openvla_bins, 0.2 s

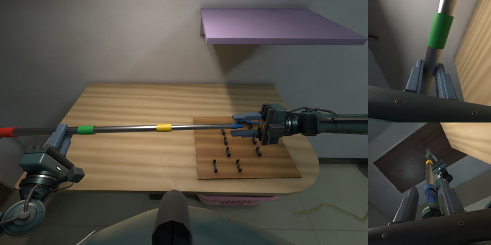R 148 9 478, -100 4 -1, 3 89 46, 40. L -325 25 460, -6 -79 61, -1 61 79, 21. Base. Head -3 46. Camera 525, 0 -70 -72

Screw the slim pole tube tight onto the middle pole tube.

148 126 132 201 127 126 93 123 130 129 94 129 127 1 128 128 128 128 128
